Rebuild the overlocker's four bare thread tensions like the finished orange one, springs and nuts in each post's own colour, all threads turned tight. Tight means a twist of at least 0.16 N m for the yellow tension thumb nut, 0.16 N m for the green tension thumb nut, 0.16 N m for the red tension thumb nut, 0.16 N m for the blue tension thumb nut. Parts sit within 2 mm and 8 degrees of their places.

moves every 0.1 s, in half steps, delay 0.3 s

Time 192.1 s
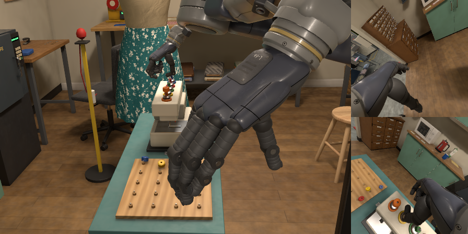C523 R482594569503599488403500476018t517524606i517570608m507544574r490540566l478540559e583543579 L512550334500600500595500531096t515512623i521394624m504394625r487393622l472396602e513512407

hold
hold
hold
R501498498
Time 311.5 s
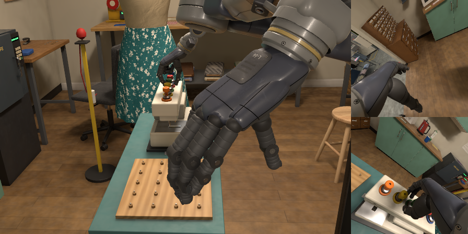C523 R490601583500600500400500509028t515526625i524569626m506568625r490540566l479539560e590521579 L512550334500600500595500531096t515512623i521394624m504394625r487393622l472396602e513512407

R475498473i500497499
R490500461i501505501e477480498
R496498452i501507502e478470495
R505496453t506504499i500506501
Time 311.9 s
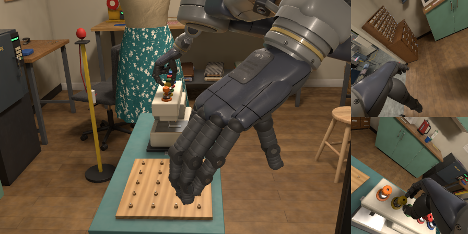C523 R485601580500600500400500508026t510523625i523560624m506568625r490540566l479539560e584522580 L512550334500600500595500531096t515512623i521394624m504394625r487393622l472396602e513512407

R527496466t508507499
R540498494
R530500521t500501500i500501500
R516500539t498499500
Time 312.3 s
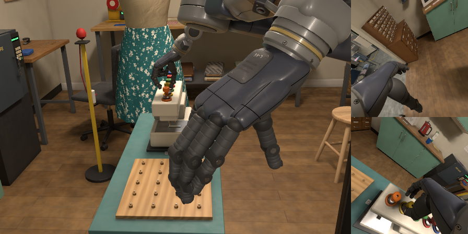C523 R488601573500600500400500508027t516526624i523567625m506568625r490540566l479539560e583516579 L512551333500600500595500531096t515512623i521394624m504394625r487393622l472396602e513512407

R510500549m500495499e513522503
R501500545m499491498e499516502
R479500532m500493499
R464500505i499494500m500499500
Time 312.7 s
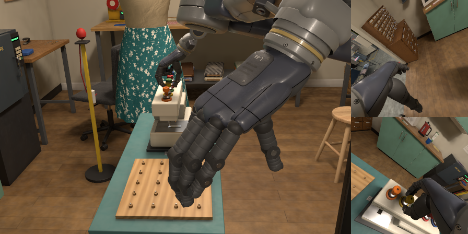C523 R490601579499600500400499508031t515526624i525573626m506570626r490540566l479539560e589520579 L512551333500600500595500531096t515512623i521394624m504394625r487393622l472396602e513512407

R474498478
R492498461i500499500m500502500
R498496451e483474496
R502496460t505504501i500501500e489478497
